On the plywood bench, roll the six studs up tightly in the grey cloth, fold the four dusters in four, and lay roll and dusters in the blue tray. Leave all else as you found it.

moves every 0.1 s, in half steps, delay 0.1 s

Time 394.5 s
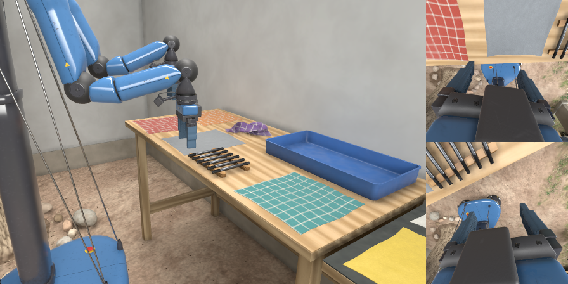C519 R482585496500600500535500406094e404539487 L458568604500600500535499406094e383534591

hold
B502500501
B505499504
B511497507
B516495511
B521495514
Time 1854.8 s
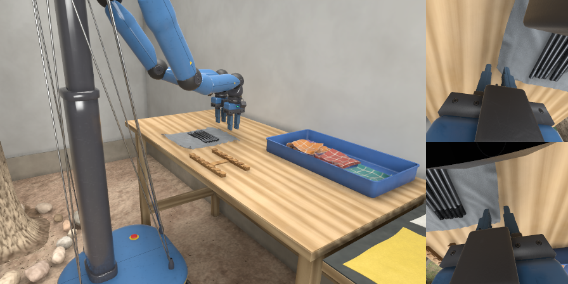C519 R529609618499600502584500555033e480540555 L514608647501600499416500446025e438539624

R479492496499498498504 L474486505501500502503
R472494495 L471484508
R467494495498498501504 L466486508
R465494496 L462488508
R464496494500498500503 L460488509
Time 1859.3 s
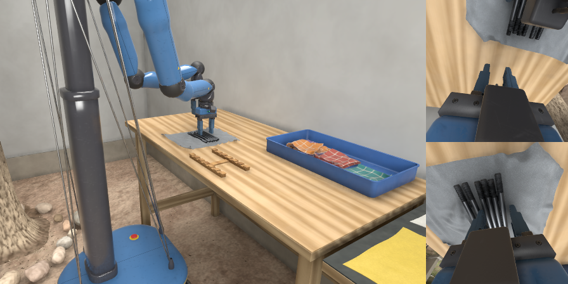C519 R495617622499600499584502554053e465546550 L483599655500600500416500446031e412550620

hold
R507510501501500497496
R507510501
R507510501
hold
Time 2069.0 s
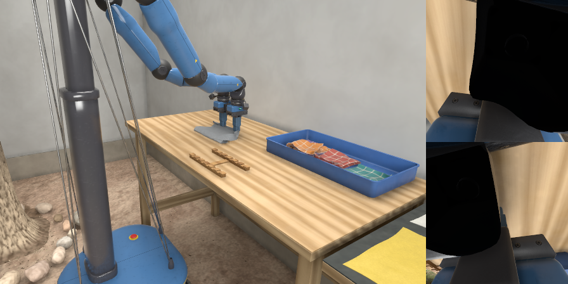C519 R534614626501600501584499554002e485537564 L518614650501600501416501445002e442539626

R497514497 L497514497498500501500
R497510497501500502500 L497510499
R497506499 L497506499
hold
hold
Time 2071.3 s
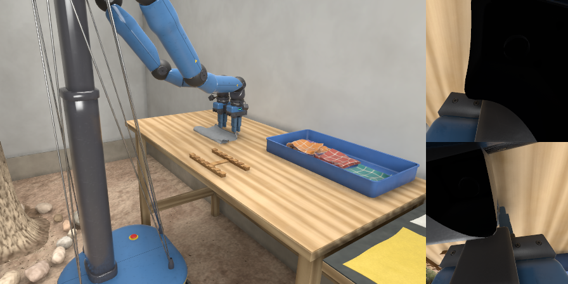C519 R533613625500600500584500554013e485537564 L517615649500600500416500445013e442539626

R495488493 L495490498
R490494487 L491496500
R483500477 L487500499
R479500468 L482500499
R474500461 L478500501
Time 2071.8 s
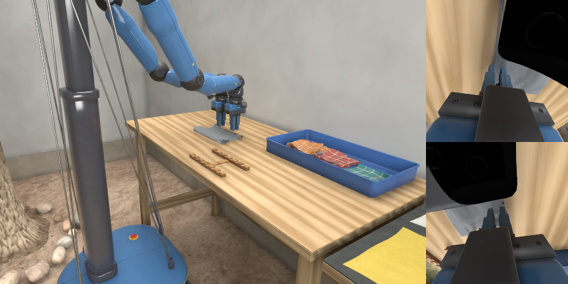C519 R530611621500600500584500554013e482541560 L514613649500600500416500445013e440541625

R473500459 L477500502
R478502464 L480502500
R482502473 L485502500
R486506484 L489504500
R492512492 L494510501
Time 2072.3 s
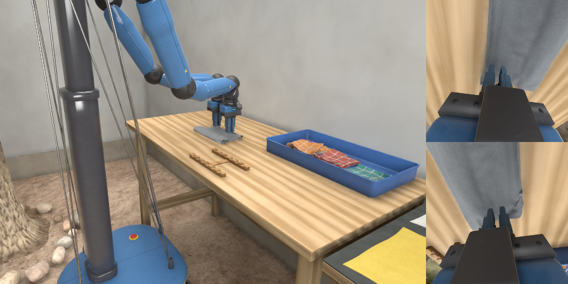C519 R524612612500600500584500554013e475547550 L509614649500600500416500445013e434544624

R497516497 L497512499
R497520497 L499514498
R497520499 L499514498
R497518499 L497512499
R500510500 L500508500
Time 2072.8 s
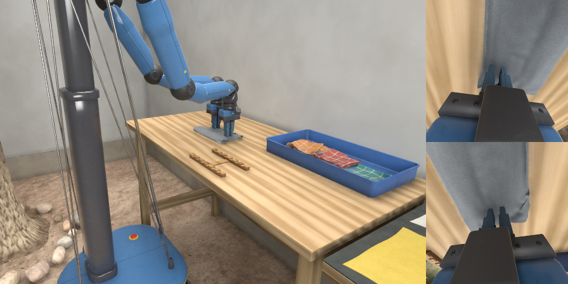C519 R523616611500600500584500554013e474548549 L508618649500600500416500445013e434545624

R503504501 L503502503
R510502507 L506500504
R516502511501500497500 L509500505501500497500
R520500511 L512500508
R523500512501500497500 L516500511503500497500
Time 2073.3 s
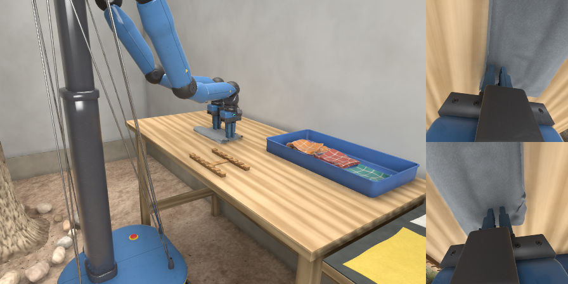C519 R526618613501600501584499554013e476547551 L510618650501600501416501445013e435544624

R527500517503500497500 L516500512503500497500
R530500518503500497500 L518500512503500497500
R530500518503500497500 L518500512503500497500
R530500518502500495500 L518500512503500497500
R530500518502500495500 L518498512
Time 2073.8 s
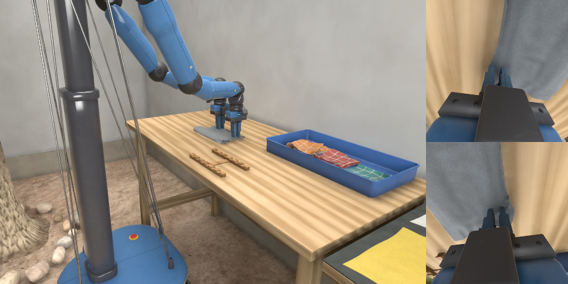C519 R533618618504600503584495554013e481543555 L515619653504600503416505446013e439542626

R527500517 L517498510501500497500
R525498513503500497500 L517498510502500495500
R521498513 L513500510
R515500509 L510500507501500497500
R512498508501500497500 L506498504
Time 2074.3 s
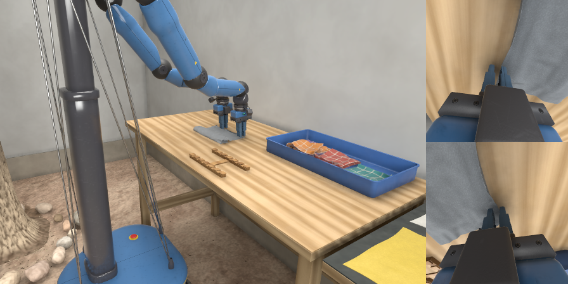C519 R540618622507600504584492554013e486539560 L519619656507600505416508446013e442539628

R505496502 L503496503
R500490500 L502490499
R497482499500500500503 L499482498500500500504
R497474499 L497474497
R497474499500500500507 L497472499500500500507
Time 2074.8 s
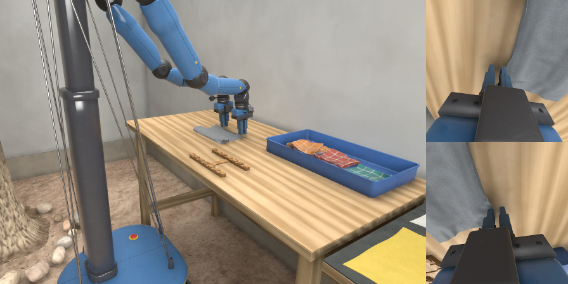C519 R541615622508600504584491554013e486538561 L520616656507600505417509446013e443539628

R497478499 L497476497
R495484498500500500503 L494484496500500500504
R489490496 L490490493
R482494493499500503506 L487494490501500502505
R476494491 L480496485
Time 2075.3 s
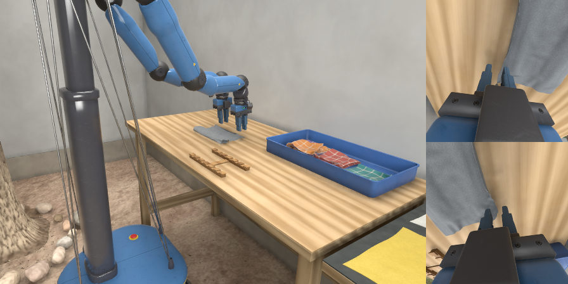C519 R539611621507600504584491554029e484540559 L518611655507600505416509446028e439541626

R469496489499500503506 L473496479498500501506
R461496486 L469496474496500502500
R456496484499500503506 L466496471497500503507
R453496483497500503500 L463496470
R453496483497500503507 L462496469499500503507
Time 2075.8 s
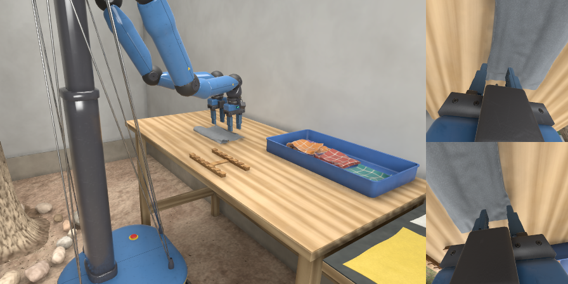C519 R529610618505600504584494554041e478545554 L510610649506600503416507446042e432546623

R451498482497500503500 L460498467498500505500
R449498483497500503506 L460498467498500505506
R452498484 L461498467497500503500
R454498485499500503504 L462498469497500503505
R457500486497500503500 L466500471
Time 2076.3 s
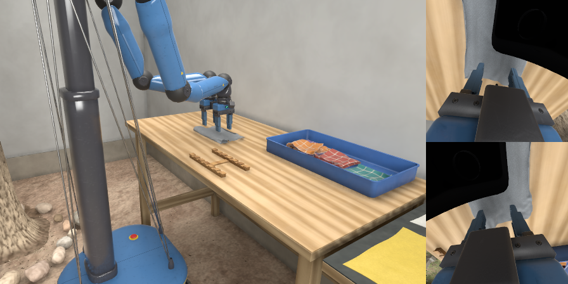C519 R516609613503600502584497554058e470550547 L499609639502600502416503446059e422551618

R461500486497500503504 L470500476499500503503
R469498489 L475500478
R476498491499500503500 L482500484498500501500
R484500494 L487498490
R490502498 L491502495499500503500
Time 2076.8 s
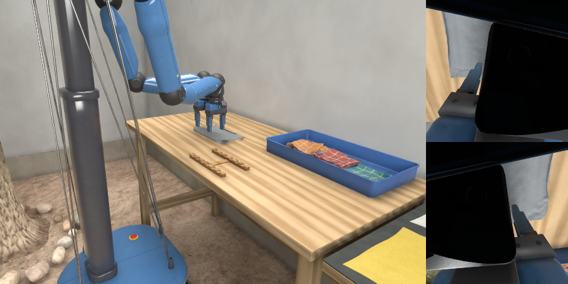C519 R507609610501600500584500554062e465552543 L493609634501600501416501446063e415553615

R496506500 L497506497
R500510500 L500508500
R500510500 L500510500
R500506500 L500508500
hold
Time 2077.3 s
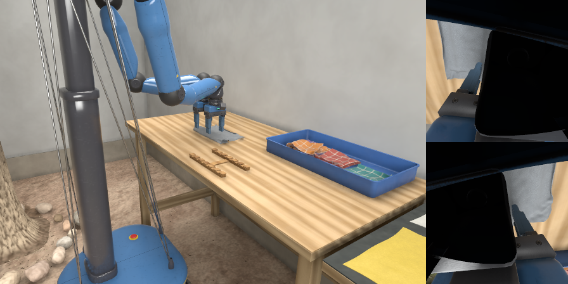C519 R507611610500600500584500554062e465552542 L492611633500600500416500446063e414553615

hold
hold
R500504500 L502502499
R500506500 L503504501
R500508500 L501506502
R501508502 L500510500
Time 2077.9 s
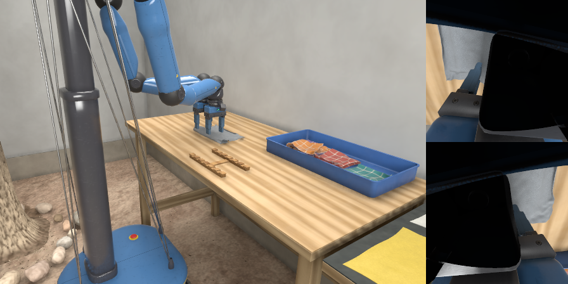C519 R507612610500600500584500554062e465552542 L492612633500600500416500446063e414553615

R501508502 L500510500
R500508500 L500510500
R499510498 L500510500
R499512498 L498512501
R500510500 L498512501
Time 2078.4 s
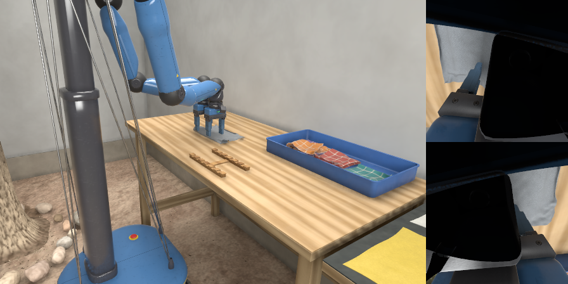C519 R507614610500600500584500554062e465552542 L492615633500600500416500446063e415553615

R500510500 L500510500
R500508500 L500508500
R500508500 L499508498
R500506500 L499508498
R500506500 L500506500
